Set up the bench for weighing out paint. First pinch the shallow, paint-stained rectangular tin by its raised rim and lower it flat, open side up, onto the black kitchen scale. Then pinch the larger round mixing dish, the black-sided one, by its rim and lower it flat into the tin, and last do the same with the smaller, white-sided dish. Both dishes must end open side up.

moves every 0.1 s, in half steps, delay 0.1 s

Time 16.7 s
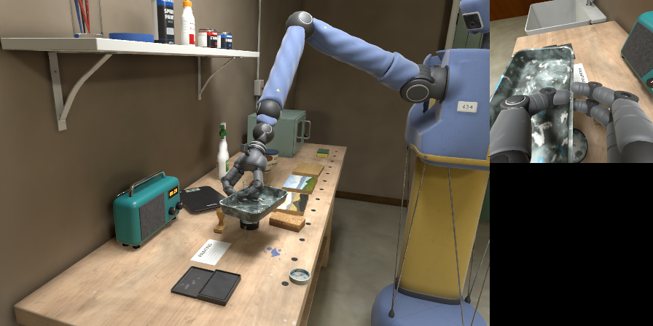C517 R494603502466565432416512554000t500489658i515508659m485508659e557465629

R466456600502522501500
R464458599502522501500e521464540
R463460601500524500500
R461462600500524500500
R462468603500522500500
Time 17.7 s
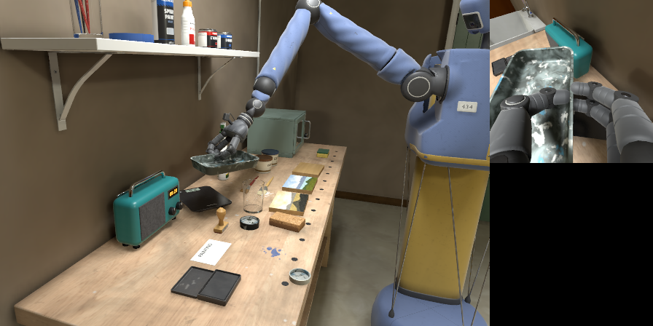C517 R471587556442565451444511582000t500488658i515508659m485508659e569446653

R453536591500522500500
R456556581502522501500
R463578562502524501500
R467592541500524500500
R475596523500520500500
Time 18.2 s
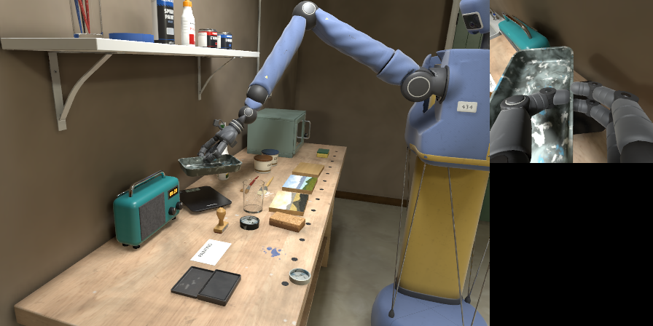C517 R458599578433565463461511591000t500489658i515508659m485508659e566454656

R482592511502516501500
R490576501501510503500
R495558497499506502500
R498532499
R503510499
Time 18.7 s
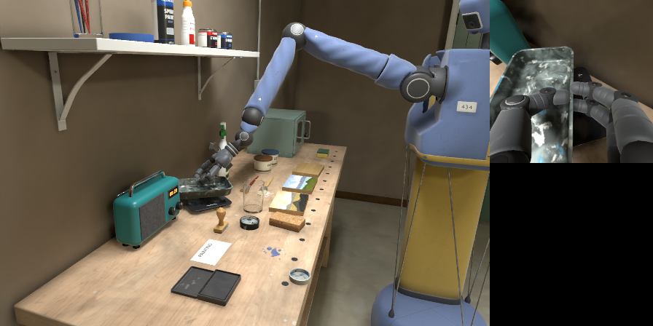C517 R452621581429565472472511595000t500488658i515508659m485508659e556475657

hold
hold
hold
hold
hold
R502494501
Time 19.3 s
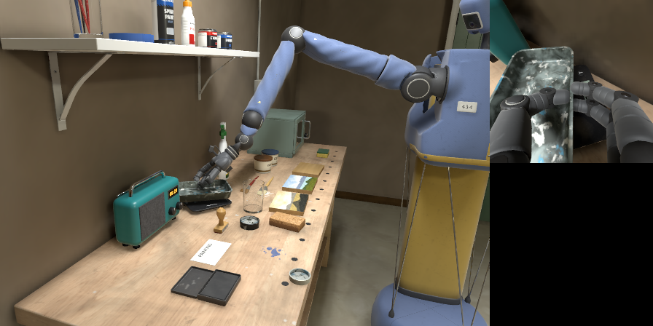C517 R452623580429565472472511596000t500488658i515508659m485508659e556477657

R502494501
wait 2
R503496499
R503500499499500497500
R503504502
R503506502498502496500
R503508502498502496500
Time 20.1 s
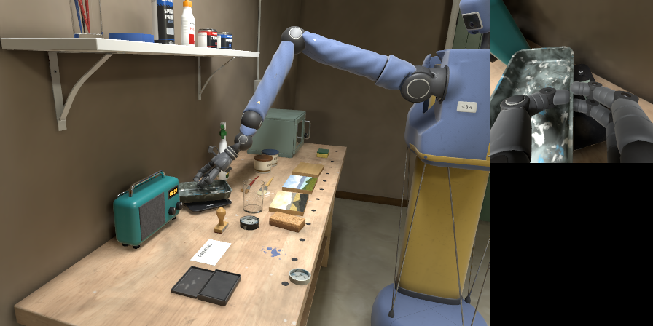C517 R452624580430565472473511596000t500488658i515508659m485508659e555478657

R504508500499502497500
R506508501
R504504500499500497500
R503502502
R503500502
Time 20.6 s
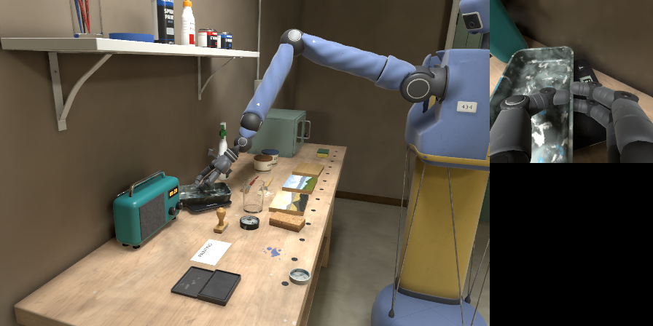C517 R452627580431567473474513596000t500489658i515508659m485508659e555480658

R503502502
R502496501
hold
hold
hold
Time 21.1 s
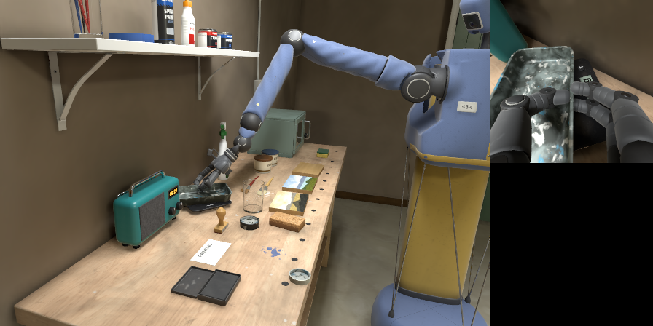C517 R452628580431567472474513596000t500488658i515508659m485508659e555480658

hold
hold
R503494502t500508495i500494497m500494497
Rt500500499i500499500m500499500
R502492501t500498500i500501500m500501500
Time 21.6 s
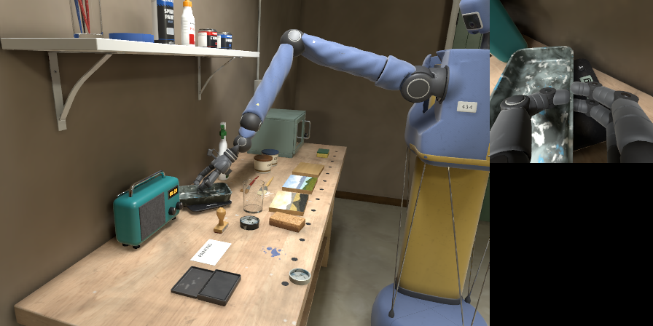C517 R452627580431567472474513596000t500488658i515508659m485508659e555480658

Rt500497500i500503500m500503500
R502490501t500497500i500504500m500504500
R504490500t500495500i500508500m500506500
R504492500t500497500i500506500
hold
